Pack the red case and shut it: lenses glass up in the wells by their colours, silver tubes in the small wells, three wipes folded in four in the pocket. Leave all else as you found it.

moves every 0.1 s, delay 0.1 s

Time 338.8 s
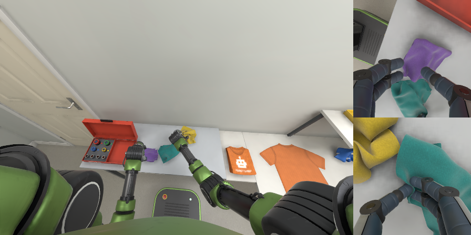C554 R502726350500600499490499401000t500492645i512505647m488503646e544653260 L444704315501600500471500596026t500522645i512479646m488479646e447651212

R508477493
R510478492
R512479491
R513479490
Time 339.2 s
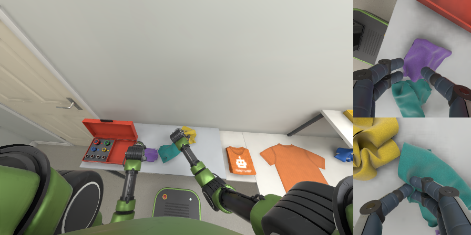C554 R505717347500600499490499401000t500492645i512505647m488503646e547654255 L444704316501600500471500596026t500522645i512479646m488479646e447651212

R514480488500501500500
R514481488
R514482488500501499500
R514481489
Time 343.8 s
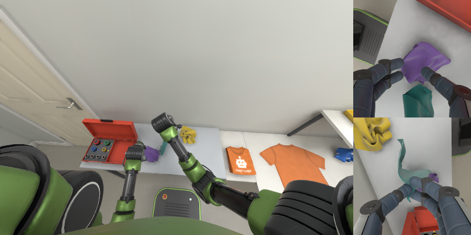C554 R488665338500600499483500401000t500492645i512505647m488503646e535650263 L444704316501600500471500596026t500522645i512479646m488479646e447651212

hold
hold
hold
hold
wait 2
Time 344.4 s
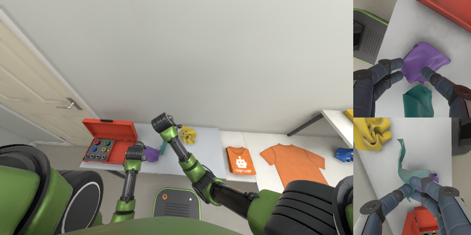C554 R488665338500600499483500401000t500492645i512505647m488503646e535650263 L444704316501600500471500596026t500522645i512479646m488479646e447651212

hold
R501499498501503501500
R501499498502505502500
R501499498503509503500
R500498497503512504500
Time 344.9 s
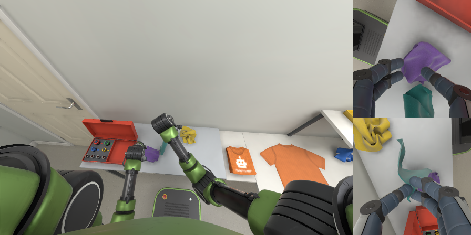C554 R488665338499600501479501402000t500492645i512505647m488503646e535650263 L444704316501600500471500596026t500522645i512479646m488479646e447651212

R500498497504515505500
R500498497505516505500
R500498497506517505500
R500498497506517506500
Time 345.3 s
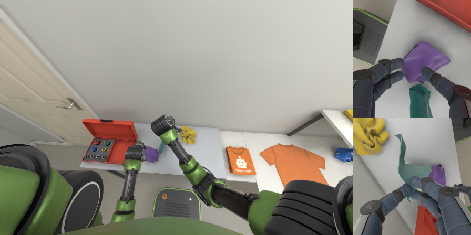C554 R488665337493599508459504409000t500492645i512505647m488503646e536651261 L444704316501600500471500596026t500522645i512479646m488479646e447651212

R500498496506517506500
R500498497505517506500
R500498497505517505500
R500498497505517506500
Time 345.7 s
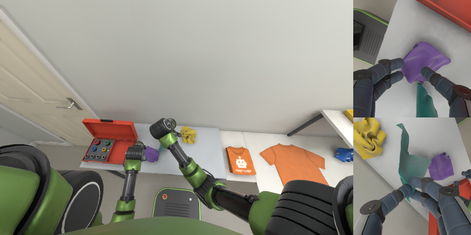C554 R487664337488598517440506420000t500492645i512505647m488503646e536652259 L444704316501600500471500596026t500522645i512479646m488479646e447651212

R500498497505516507500
R501499497504515510500
R502500498503515511500
R502500498503514512500
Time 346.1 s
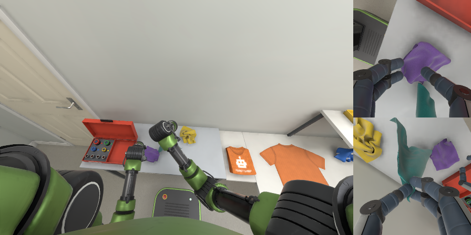C554 R487664336482595525425503433000t500492645i512505647m488503646e538652257 L444704316501600500471500596026t500522645i512479646m488479646e447651212

R502499498503514512500
R501499498503514512500
R501500498503514512500
R501500498503514512500
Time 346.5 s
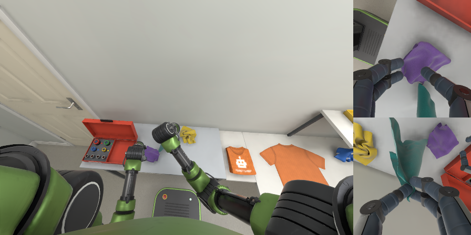C554 R487664336473591532415493448000t500492645i512505647m488503646e540653255 L443704316501600500471500596026t500522645i512479646m488479646e447651212

R502500498503514512500
R502500498503514512500
R501500498503514512500
R501500498503514512500
